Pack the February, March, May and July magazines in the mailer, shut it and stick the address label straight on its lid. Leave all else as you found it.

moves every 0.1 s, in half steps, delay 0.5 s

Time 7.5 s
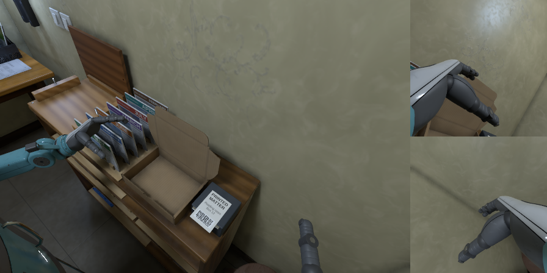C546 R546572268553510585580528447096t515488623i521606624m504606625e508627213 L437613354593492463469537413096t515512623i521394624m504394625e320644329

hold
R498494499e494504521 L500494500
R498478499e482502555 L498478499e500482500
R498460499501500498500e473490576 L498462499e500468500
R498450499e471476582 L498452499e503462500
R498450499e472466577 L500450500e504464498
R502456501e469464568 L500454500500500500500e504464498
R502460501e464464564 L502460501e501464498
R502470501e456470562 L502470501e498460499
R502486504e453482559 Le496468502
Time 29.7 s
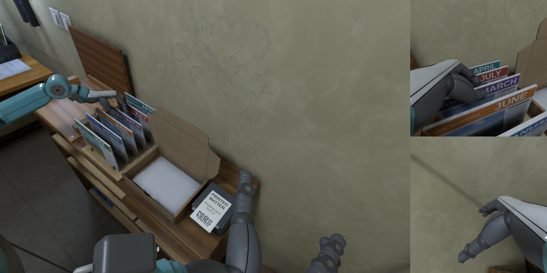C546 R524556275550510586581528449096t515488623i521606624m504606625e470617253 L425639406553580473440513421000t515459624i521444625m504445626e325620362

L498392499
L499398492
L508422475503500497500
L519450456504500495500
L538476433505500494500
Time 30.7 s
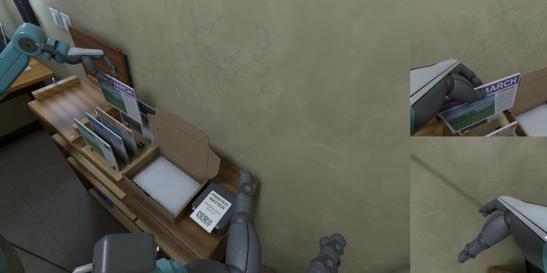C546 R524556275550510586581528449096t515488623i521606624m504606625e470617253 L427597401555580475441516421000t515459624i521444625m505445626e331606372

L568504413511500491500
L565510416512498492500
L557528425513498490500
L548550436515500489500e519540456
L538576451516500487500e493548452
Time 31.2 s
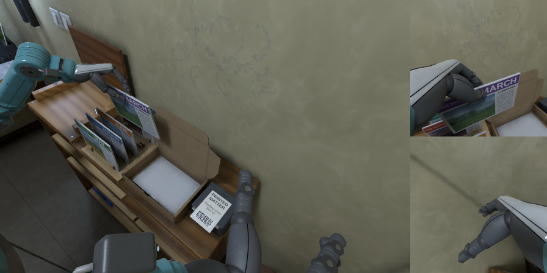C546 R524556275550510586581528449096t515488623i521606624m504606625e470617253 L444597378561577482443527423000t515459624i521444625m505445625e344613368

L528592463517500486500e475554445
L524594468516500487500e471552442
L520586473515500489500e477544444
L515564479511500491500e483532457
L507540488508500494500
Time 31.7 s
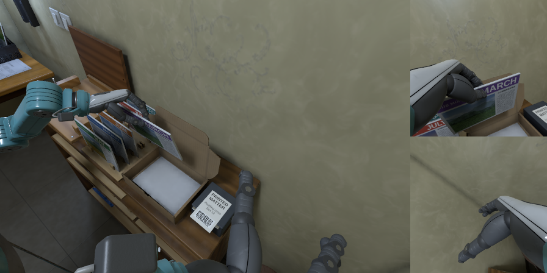C546 R524556275550510586581528449096t515488623i521606624m504606625e470617253 L461603358568573492446541426000t515459624i521444625m505445625e357622357

L502516494
hold
L500500500
hold
hold
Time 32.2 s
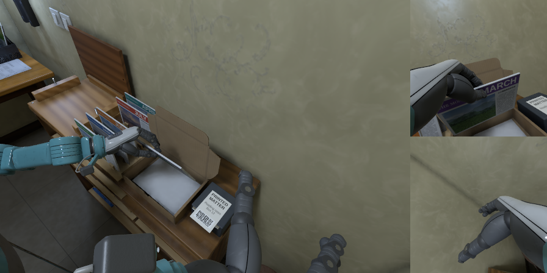C546 R524556275550510586581528449096t515488623i521606624m504606625e470617253 L467625350575566501452556433000t516459624i521444625m505446625e351634343

hold
L500498503
hold
L499500502
hold
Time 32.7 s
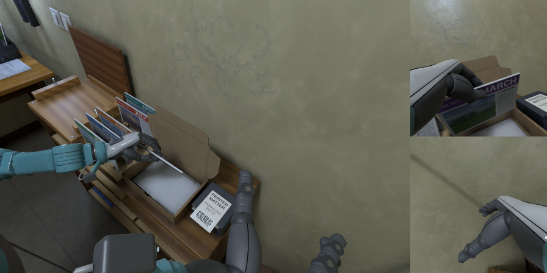C546 R524556275550510586581528449096t515488623i521606624m504606625e470617253 L468627349576565502452558434000t516459624i521444625m505446625e351635342

hold
hold
L505514507502500501500
L511532515
L518550523504502501500
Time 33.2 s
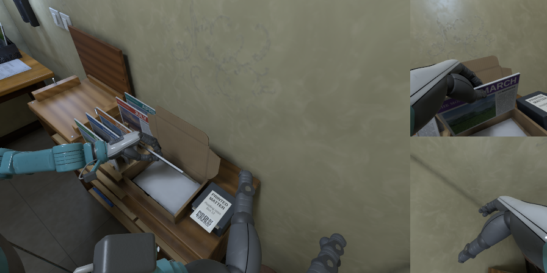C546 R524556275550510586581528449096t515488623i521606624m504606625e470617253 L468627349576565502452558434000t516459624i521444625m505446625e351635342

L519560527
L516550521504502501500
L511532512
L505514507
hold
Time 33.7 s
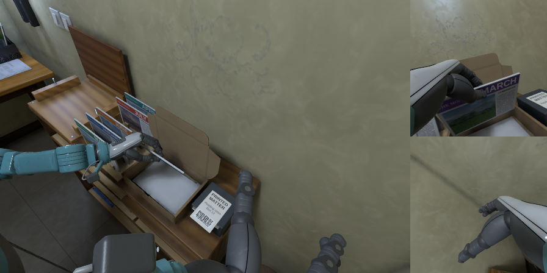C546 R524556275550510586581528449096t515488623i521606624m504606625e470617253 L469630351576565503452558434000t516459624i521444625m505446625e351635341

hold
L500500500
Lt501486495i500509497m500505498
L498502496t500495499i500503499m500502499
L495504493t500501500i500499500m500499500
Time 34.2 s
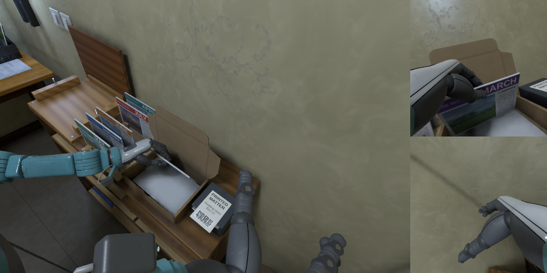C546 R524556275550510586581528449096t515488623i521606624m504606625e471617253 L472641356575566503451559437000t516459624i521444625m505446625e352636339

L491510489t500501500m500499500
L486518486496500502500t500502500i500498500m500498500
L481528482488500505500i500498500m500497500e484504497
L478538479482500509500t500506500i500494500m500494500e482502503
L478546476477500515500t500512499i500491500m500491500
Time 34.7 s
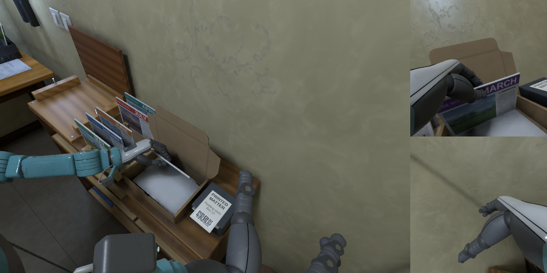C546 R524556275550510586581528449096t515488623i521606624m504606625e470617253 L472642355575566503451559437000t516460625i521444625m505445626e352636339

L481548473473500519500t500512499i500494500
L481544476472500521500t500510498
L482536477472502521500
L485520480477502518500t500502499
L489506485484500513500
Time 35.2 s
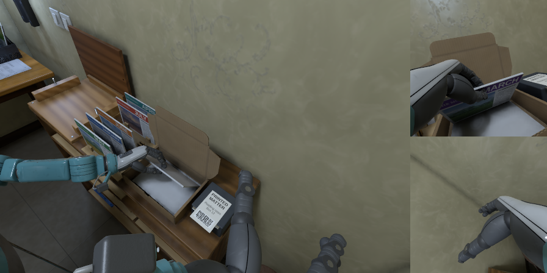C546 R524556275550510586581528449096t515488623i521606624m504606625e470617253 L468648351573568498449553432008t516464625i521440625m505441626e348637338

L491498489491500508500t500497501
L495494493t500496501
Lt500496501
hold
Lt500498500
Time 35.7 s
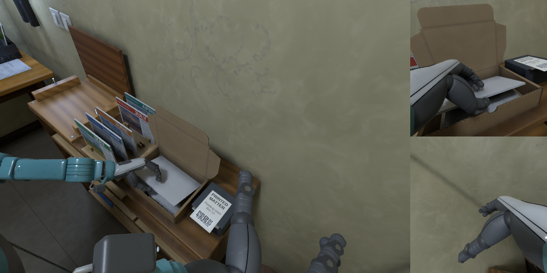C546 R524556275550510586581528449096t515488623i521606624m504606625e470617253 L463658344560578480441526423028t515477623i521434625m504434626e347637340

hold
L499498502t500498500i500502500m500502499
L496486502
L492472501t500493499i500505499m500504499
L482450503500498503500t500499500i500501500m499500500
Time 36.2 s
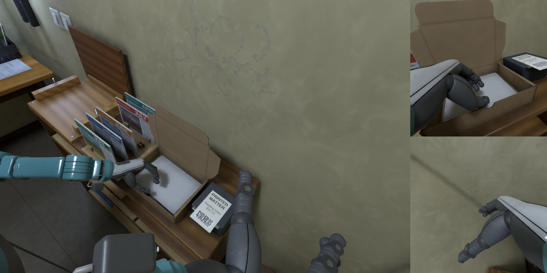C546 R524556275550510586581528449096t515488623i521606624m504606625e470617253 L461658342557579477441520422024t515473624i521434625m504434626e347636341

L471430510499494504500t500495499i500504499m500502500e493486528
L456420518499490507500t500502501i500498501m500499501
L444422526499486510500i500498500
L436422533500482513500m500499500
L432426537498482514500
L426442545498488512500e473472542
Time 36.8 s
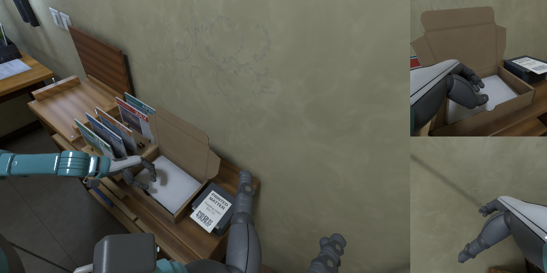C546 R524556275550510586581528449096t515488623i521606624m504606625e470617253 L459652343557579477441520422016t516468624i521438625m504437625e346636342

L422460552498496506500
L416480560497504500500
L411494563497510497500
L408498566498512496500
L411500566498512496500
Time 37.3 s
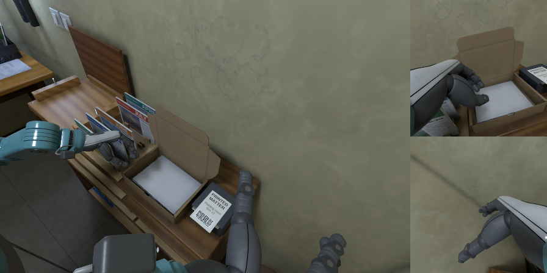C546 R524556275550510586581528449096t515488623i521606624m504606625e470617253 L444631350552584484451515414019t515470625i521436625m504436625e344631350

L414502566498512496500
L419504563498510496500
L438512550498508496500
L461518538500506497500
L482518524
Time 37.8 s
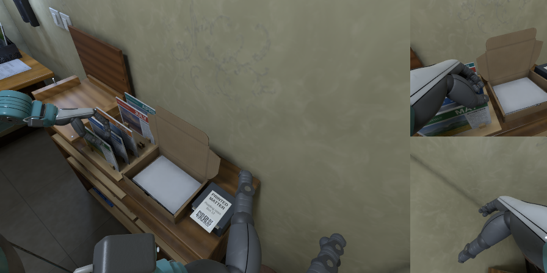C546 R524556275550510586582528449096t515488623i521606624m504606625e470617253 L421625366551584480447512416019t515470625i521436625m504436625e317621359

L495516512
hold
hold
hold
hold
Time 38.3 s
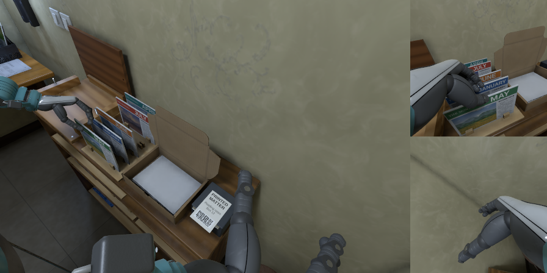C546 R524556275550510586582528449096t515488623i521606624m504606625e470617253 L403627380552582475440514421019t515470625i521436625m504436625e292603358

hold
hold
L501502498
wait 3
L503514497
L508530494
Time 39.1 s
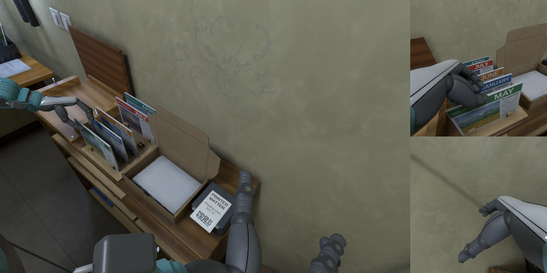C546 R524556275550510586581528449096t515488623i521606624m504606625e470617253 L402629382552582475440514421019t515470625i521436625m504436625e292603358

L512540489
L513542487
L509528492
hold
hold
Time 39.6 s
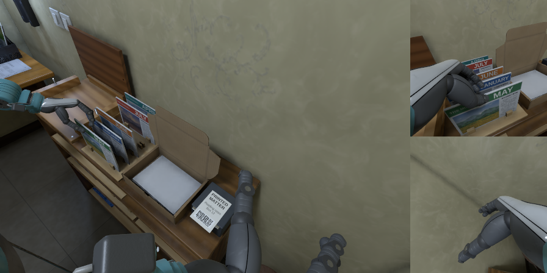C546 R524556275550510586581528449096t515488623i521606624m504606625e470617253 L403632381552582475440514421019t515470625i521436625m504436625e292604357

L499500502
Lt500496500i500502500m500502500
Lt500494500i500504500m500505500
hold
Lt500494500i500504500m500505500
Lt500495500i500504500m500505500
Lt500495500i500504500m500505500
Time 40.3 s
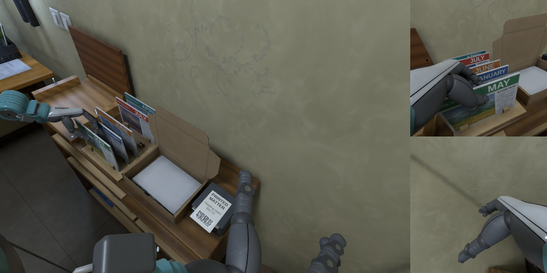C546 R524556275550510586581528449096t515488623i521606624m504606625e470617253 L405639379552582475440514421019t515470625i521436625m504436625e294610355

Lt499495500i500504500m500505500
Lt499499499i500505500m500501500
Lt500494498i500502499m500502499
Lt501487495i500505497m500504497
Lt502480493i499509496m500506497
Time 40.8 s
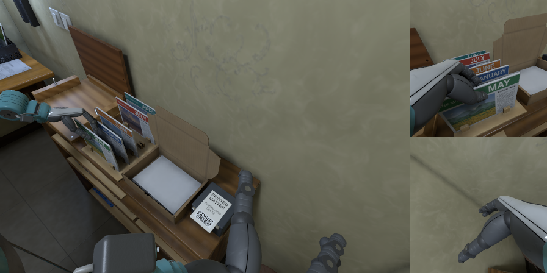C546 R524556275550510586581528449096t515488623i521606624m504606625e470617253 L405639379552582475440514421006t516462625i521441625m504443625e294610355

Lt502480492i499510496
L500496500i499511496
L500484500t502482493m501507497
L503466500
L509442492
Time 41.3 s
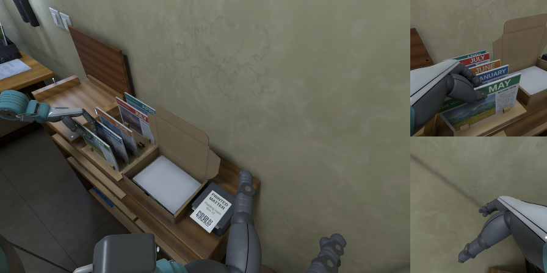C546 R524556275550510586581528449096t515488623i521606624m504606625e470617253 L405639379552582475440514421001t515461625i521444625m504445625e294610355

L521426484e518482528
L541434469e544506529
L560456454
L576478441498502499500
L585492436
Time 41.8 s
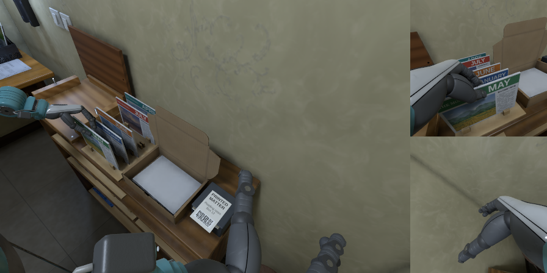C546 R524556275550510586581528449096t515488623i521606624m504606625e471617253 L405634379552582475440514421000t515459624i521444625m505445625e294609356

L589498431
L589498431
L588500433
L586500434501500498500
L580502445507500495500
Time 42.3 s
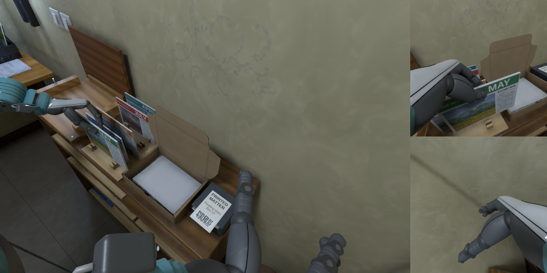C546 R524556275550510586581528449096t515488623i521606624m504606625e470617253 L420622368552582474440513421000t516459624i521444625m505445625e309614361

L573504459511498491500
L562510479518498484500
L554514495525498479500
L549516504528500476500e504516480
L548518509531500476500e502514478
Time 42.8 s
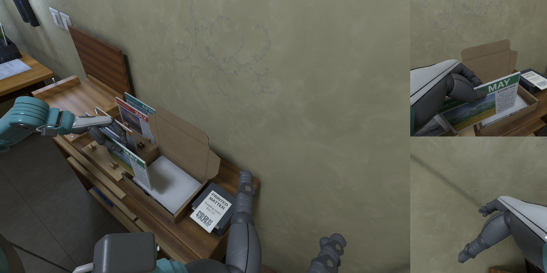C546 R524556275550510586581528449096t515488623i521606624m504606625e470617253 L444622350552581475440515422000t516459624i521444625m505445625e340626357

L543516508529498478500e503516474
L537512505524498481500
L526510503516500487500
L514506502509500492500
hold
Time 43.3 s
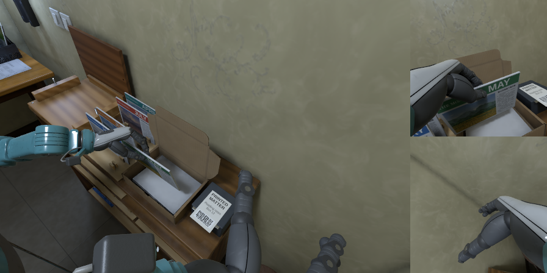C546 R524556275550510586581528449096t515488623i521606624m504606625e470617253 L460625348565575492445540426000t516459624i521444625m505445625e350630350

hold
hold
hold
L505514507501500498500
L513530516504502498500
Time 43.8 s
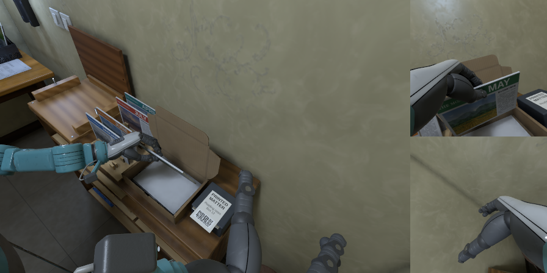C546 R524556275550510586581528449096t515488623i521606624m504606625e470617253 L468627349574567504452558434000t516459624i521444625m505445625e352633344

L518548525506502499500
L521558528506504499500
L516546521506502499500
L510526513504502498500
L503512505
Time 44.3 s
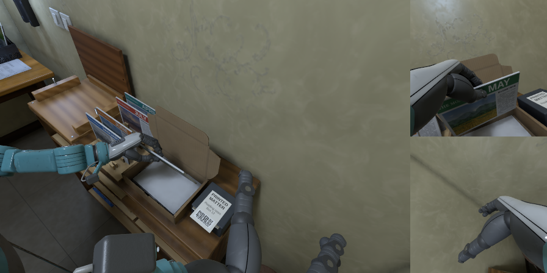C546 R524556275550510586581528449096t515488623i521606624m504606625e470617253 L469629350575566504452559435000t516459624i521444625m505445625e352634344

L500504503500500500500
hold
hold
L498502496t501487495i500509496m500505497
L494504492t500496499i500503499m500502499
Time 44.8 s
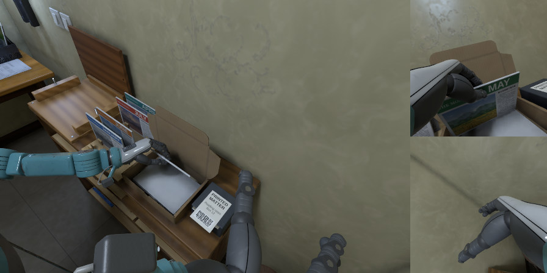C546 R524556275550510586581528449096t515488623i521606624m504606625e470617253 L473640355575565505451562439000t516459624i521444625m505445625e352635342

L490510487499500502500t500501500i500499500m500499500
L487514484496500502500t500501500i500499500m500498500e488504495
L483524483491500505500t500501500i500498500m500498500e487502500
L483534483484498510500t500502500i500497500m500498500e487502503
L480544480477498518500t500507499i500494500m500495500e491500505
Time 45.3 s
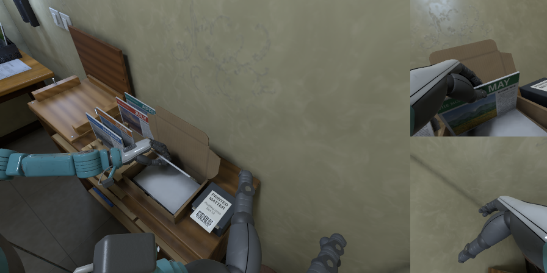C546 R524556275550510586581528449096t515488623i521606624m504606625e470617253 L472641355575566505451561438000t516459624i521444625m505445625e352635341

L480548478473500519500t500512499i500491500m500490500
L481546476472500521500t499512499i500494500m500492500
L481542476472500521500t499510499i500498500m500496500
L484528479476500519500
L486514483482502516500
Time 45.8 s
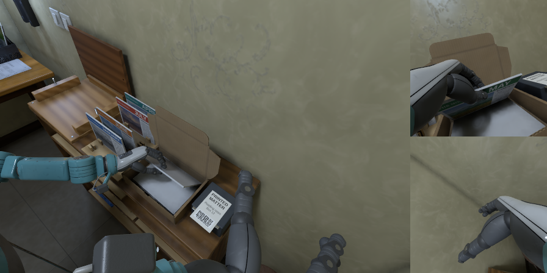C546 R524556275550510586581528449096t515488623i521606624m504606625e470617253 L468647350571570500448553433007t516463625i521441625m505442626e349636340

L491502489489502509500t500497500
L495494493495500503500t500496501
Lt500495501
hold
L500500500
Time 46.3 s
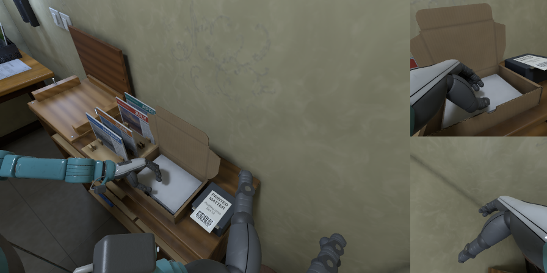C546 R524556275550510586581528449096t515488623i521606624m504606625e470617253 L463658344558579482441525423028t515477623i521434625m505434626e348636342

hold
L500498500t500498500i500502500m500502500
L497486500t500496499m500502499
L492470501t500498500i500501500m500502500
L485450508500498503500t500496499i500502499m500502499e498486524
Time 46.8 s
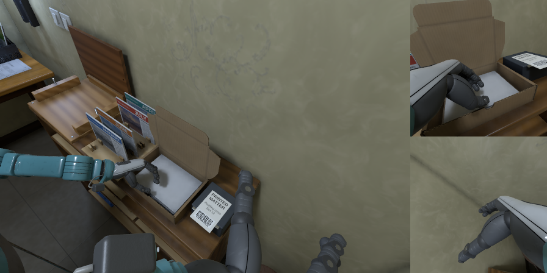C546 R524556275550510586581528449096t515488623i521606624m504606625e470617253 L462657342556580478440521422023t515472624i521435625m505434625e348635343

L477434518499496504500t500501500i500500501m499500500e499480533
L471426538498490506500e498476537
L468424554498486509500i500499501
L465424564497484510500
L462428570497484510500
L459440578498488509500
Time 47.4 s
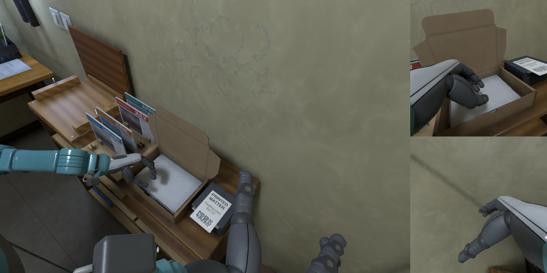C546 R524556275550510586581528449096t515488623i521606624m504606625e470617253 L459649344555581479441520422017t515469624i521437625m505437625e348634345

L455454585498494506500
L450470591497500500500e444464542
L446484593498506496500e425464536
L448494597497510495500
L453498599497510495500
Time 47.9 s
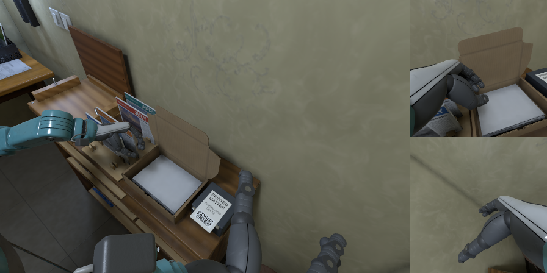C546 R524556275550510586581528449096t515488623i521606624m504606625e470617253 L450630359551584484450514414019t515470624i521436626m504436625e348626355

L462502604498510493500
L473504607498510493500
L478506607498508493500
L483512598497508495500
L490520578498506496500
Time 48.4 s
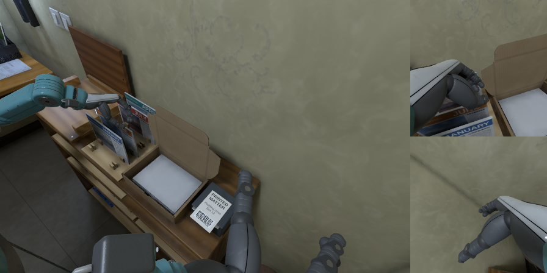C546 R524556275550510586582528449096t515488623i521606624m504606625e470617253 L435624387552583479447512416019t515470624i521436626m504436625e330615367

L496524554500504497500
L500520528
L502512510
L502508501
hold
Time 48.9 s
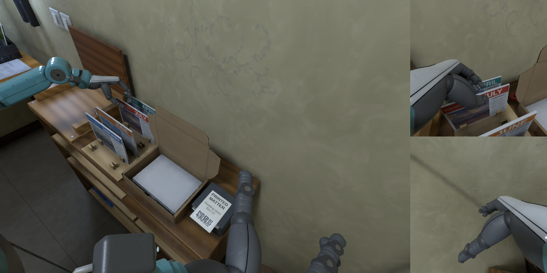C546 R524556275550510586581528449096t515488623i521606624m504606625e470617253 L430626412554580473441513420019t515470624i521436626m504436625e327609370

hold
hold
L503514497
L508530494
L512542492
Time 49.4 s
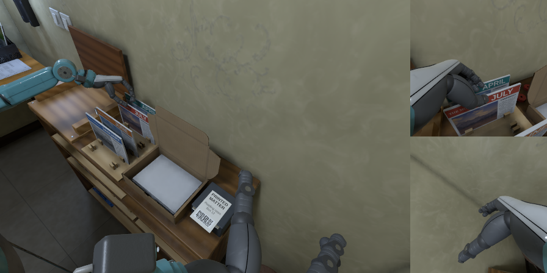C546 R524556275550510586581528449096t515488623i521606624m504606625e470617253 L430629417554579472440513421019t515470624i521436626m504436625e330609371

L512544492
L508530494
hold
hold
hold
Lt500496500i500507499m501504500
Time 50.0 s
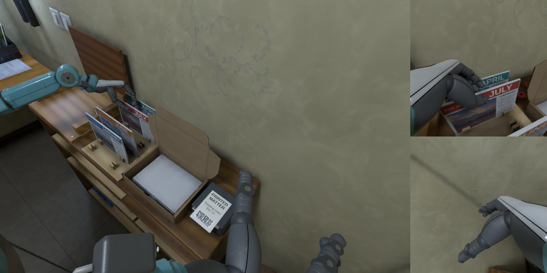C546 R524556275550510586581528449096t515488623i521606624m504606625e470617253 L431635416554579472440513421019t515470624i521436626m504436625e331611369

hold
Lm500504500
Lt500497500i500505500m500504500
Lt500497500m500504500
Lt500497500i500504500m500504500
Lt500497500i500501500m500505500
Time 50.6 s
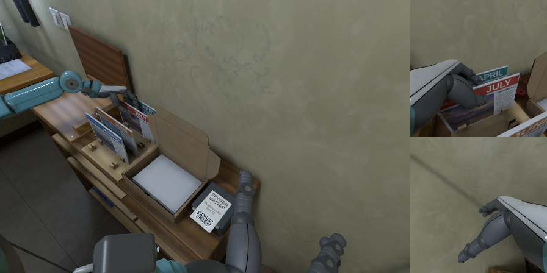C546 R524556275550510586581528449096t515488623i521606624m504606625e470617253 L432639415554579472440513421015t515469624i521439626m504438625e332613368

Lt500497500i500500499m500504500
Lt500496500m500505500
Lt500498499i500503499m500501499
Lt501492497i500508498m500503498
Lt501486494i499512496m500505497
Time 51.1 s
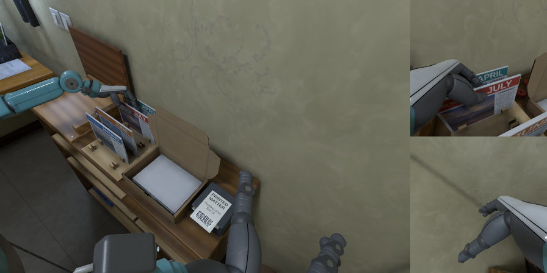C546 R524556275550510586581528449096t515488623i521606624m504606625e470617253 L432639415554579472440513421005t515464624i521445626m504444625e332613368

L500492500t502484494i499512495m500506497
L500476500
L500448500
L497418500
L499400502i499511496
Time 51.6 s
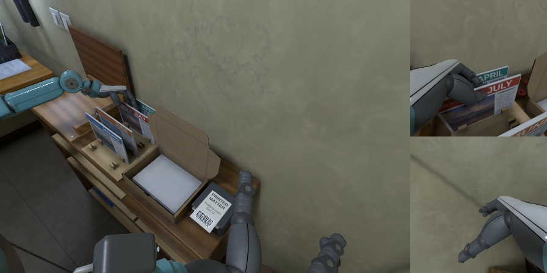C546 R524556275550510586581528449096t515488623i521606624m504606625e470617253 L432639415554579472440513421001t516462624i521446625m504446625e332613368

L500392500
L498390499
L495392496
L489410483
L475436464
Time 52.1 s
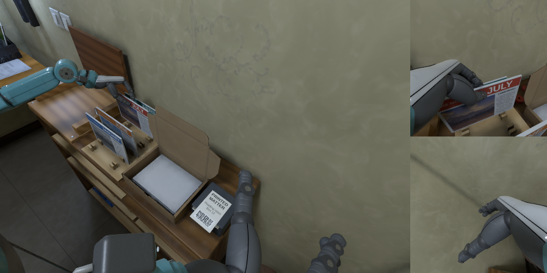C546 R524556275550510586581528449096t515488623i521606624m504606625e470617253 L432626415554579473440513421000t515462624i521447625m504447625e332609371

L474462444501500498500e457490501
L486484426504502495500
L512498414507502495500
L543502411508500494500
L562504411509500492500
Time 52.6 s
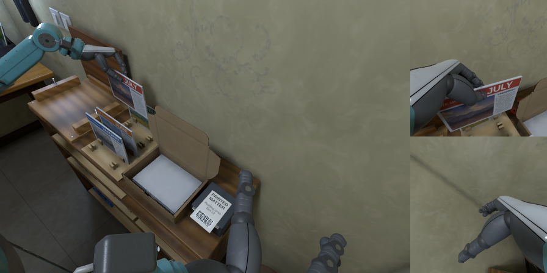C546 R524556275550510586581528449096t515488623i521606624m504606625e470617253 L430599413554579473440513421000t515462624i521447625m504447625e333599376

L569504412511500491500
L569502412511500491500
L569502412511500491500
L568504413511498491500
L566508415511498491500
